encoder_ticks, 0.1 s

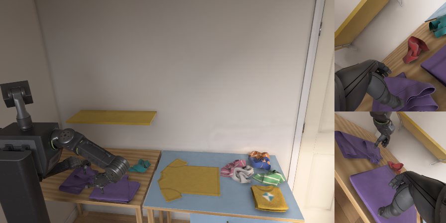R joints -53 65 -18 129 -43 -34 90, 239 -271 892, 17 4 -98, 96 21 18, 57, tips 13 4 104, 18 74 106, 4 74 105, -11 75 102, -23 76 91. L joints 9 0 -56 92 -36 -67 61, 440 -72 898, 26 -1 -97, -97 3 -26, 66, tips 13 0 105, 18 -78 105, 3 -78 106, -11 -79 102, -23 -80 90. Torso joints 880. Base. Camera -989 -876 1906, 93 12 -36, 11 -99 -5
1445,2793,1845,3515,1554,1666,3071,57,13,4,104,18,74,106,4,74,105,-11,75,102,-23,76,91,2155,2053,1411,3090,1638,1280,2748,66,13,0,105,18,-78,105,3,-78,106,-11,-79,102,-23,-80,90,880,0,0,2048

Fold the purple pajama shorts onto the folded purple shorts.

1445,2793,1844,3515,1554,1665,3070,58,13,4,104,18,75,105,4,74,105,-11,75,102,-23,77,91,2166,2118,1427,3213,1750,1242,2647,66,13,0,105,18,-78,105,3,-78,106,-11,-79,102,-23,-80,90,880,0,0,2048
